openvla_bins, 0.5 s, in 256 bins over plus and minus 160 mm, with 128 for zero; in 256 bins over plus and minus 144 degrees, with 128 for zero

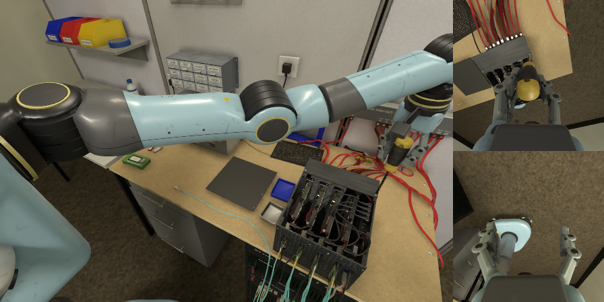R -81 708 131, 1 74 67, -51 58 -63, 104. L 404 13 519, 12 73 67, 58 50 -65, 31. Camera 1419, -6 -76 -65

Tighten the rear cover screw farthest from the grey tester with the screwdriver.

128 128 128 128 128 128 255 128 134 135 129 135 135 0
